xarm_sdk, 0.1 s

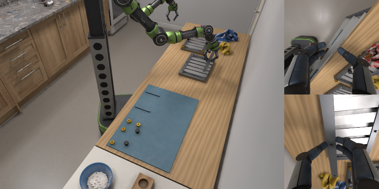R 719 -182 967, 0 0 -100, -85 52 0, 19, tips 0 -19 145, 12 17 146, -12 17 146. L 541 475 998, 0 -1 -100, 100 -4 0, 30, tips 0 24 145, 12 -23 146, -12 -23 147. Base. Camera 103 -1499 1904, 5 72 -69, 100 -8 0
right.set_servo_cartesian([719.0, -182.3, 967.0, -180.0, -0.2, -121.3])
right.set_gripper_position(125)
right.move_thumb(0.0, -18.5, 144.6)
right.move_index(11.5, 17.1, 146.5)
right.move_middle(-11.5, 17.1, 146.4)
left.set_servo_cartesian([540.9, 475.2, 997.7, 179.9, 0.3, 87.7])
left.set_gripper_position(200)
left.move_thumb(0.0, 24.0, 145.4)
left.move_index(11.5, -22.7, 146.5)
left.move_middle(-11.5, -23.0, 146.6)
base.move(0.0, 0.0, 0.0)

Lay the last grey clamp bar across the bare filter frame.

right.set_servo_cartesian([718.7, -181.8, 964.2, -180.0, -0.2, -121.3])
right.set_gripper_position(24)
right.move_thumb(0.0, -4.1, 139.1)
right.move_index(11.5, 4.2, 141.5)
right.move_middle(-11.5, 5.0, 141.7)
left.set_servo_cartesian([541.0, 476.0, 997.3, 179.9, 0.4, 87.7])
left.set_gripper_position(201)
left.move_thumb(0.0, 23.4, 145.4)
left.move_index(11.5, -22.3, 146.4)
left.move_middle(-11.5, -23.1, 146.5)
base.move(0.0, 0.1, 0.0)
